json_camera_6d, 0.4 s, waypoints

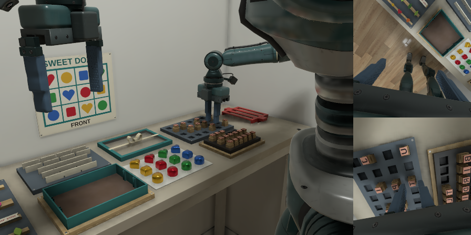R 128 4 1064, 1 95 32, 66 23 -71, 27. L -155 -37 442, 1 95 32, 34 -30 89, 110. Base. Camera 398, -1 -95 -32
{"right": {"position": [0.128, 0.004, 1.064], "rotation": [0.752, -0.214, 0.623, 0.659, 0.234, -0.715], "gripper": 0.027}, "left": {"position": [-0.155, -0.037, 0.442], "rotation": [-0.941, -0.097, 0.324, 0.338, -0.303, 0.891], "gripper": 0.110}, "base": [0.000, 0.000, 0.000]}

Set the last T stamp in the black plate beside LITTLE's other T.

{"right": {"position": [0.128, 0.029, 1.072], "rotation": [0.753, -0.214, 0.622, 0.658, 0.237, -0.715], "gripper": 0.027}, "left": {"position": [-0.155, -0.037, 0.442], "rotation": [-0.941, -0.097, 0.324, 0.338, -0.303, 0.891], "gripper": 0.110}, "base": [0.000, 0.000, 0.000]}
